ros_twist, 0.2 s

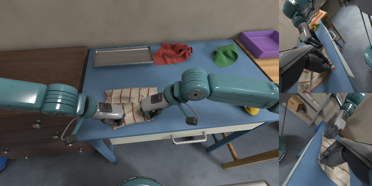R 398 -70 795, 4 0 -100, 21 98 1, 0, tips 15 38 125, 23 50 126, 4 47 126. L 380 61 795, 3 0 -100, -21 98 -1, 0, tips 15 -41 125, 21 -54 125, 4 -50 125. Base. Head -6 54. Camera 178 -7 1260, 58 -6 -81, -10 -99 0

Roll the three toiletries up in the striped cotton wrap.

right_twist: {linear: {x: 0.000, y: -0.001, z: 0.005}, angular: {x: -0.01, y: 0.04, z: -0.02}}
right_gripper: {position: 0.000}
right_thumb: {thumb_x: 0.000, thumb_y: 0.000, thumb_z: 0.000}
right_index: {index_x: 0.000, index_y: 0.000, index_z: 0.000}
right_middle: {middle_x: 0.000, middle_y: 0.000, middle_z: 0.000}
left_twist: {linear: {x: 0.000, y: 0.001, z: 0.004}, angular: {x: 0.00, y: 0.02, z: 0.00}}
left_gripper: {position: 0.000}
left_thumb: {thumb_x: 0.000, thumb_y: 0.000, thumb_z: 0.000}
left_index: {index_x: 0.000, index_y: 0.000, index_z: 0.000}
left_middle: {middle_x: 0.000, middle_y: 0.000, middle_z: 0.000}
cmd_vel: {linear: {x: 0.000, y: 0.000}, angular: {z: 0.00}}
head: {pan: 0.00, tilt: 0.00}
